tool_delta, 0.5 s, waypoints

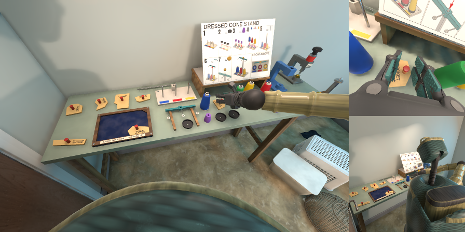R 269 513 602, -21 60 77, 96 0 27, 36. Camera 1359, 0 74 67, 100 0 0

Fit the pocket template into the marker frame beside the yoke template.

R498500504500500500472
